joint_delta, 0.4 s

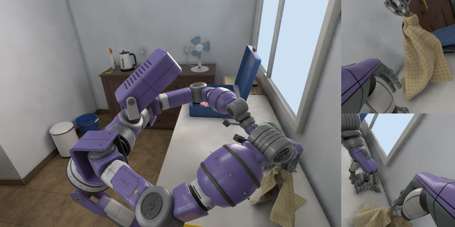R joints 130 39 -64 72 98 -72 -17, 657 -143 234, 14 16 -98, 63 75 21, 0, tips 14 46 124, 22 49 125, 6 53 126, -13 47 122. L joints 130 35 -87 91 76 -50 24, 645 28 112, 16 -13 -98, -77 61 -20, 40, tips 15 -19 124, 21 -74 125, 4 -74 125, -13 -75 122. Torso joints 282. Base. Camera 462 -642 690, -23 84 -49, 97 22 -7

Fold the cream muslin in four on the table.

Rt506535480i497479490m500487493r500500500 L500500500500500500500501t500501500 B500500500
